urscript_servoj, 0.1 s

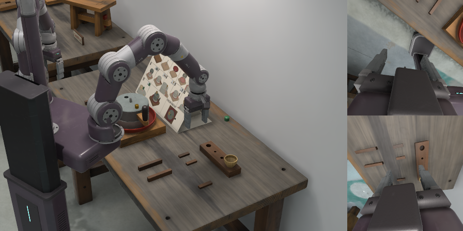R joints 25 17 33 90 2 39 -94, 415 -351 194, 1 2 -100, 92 -39 0, 72. L joints 35 1 26 116 0 37 -35, 302 357 244, 0 0 -100, 0 -100 0, 94. Torso joints 757. Base. Camera -1076 -1313 1395, 68 49 -55, 59 -81 0
servoj([0.4413, 0.3052, 0.5756, 1.5788, 0.0307, 0.6846, -1.6368]) # right
rq_move(61) # right
servoj([0.6115, 0.0147, 0.4578, 2.0332, 0.0008, 0.6373, -0.6160]) # left
rq_move(0) # left
set_torso([0.757])
set_base([0.000, 0.000, 0.0000])

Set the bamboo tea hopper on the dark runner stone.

servoj([0.5584, 0.4590, 0.5483, 1.4370, 0.0103, 0.6910, -1.7376]) # right
servoj([0.6102, 0.0146, 0.4578, 2.0333, -0.0016, 0.6372, -0.6127]) # left
set_base([0.000, 0.000, 0.0002])
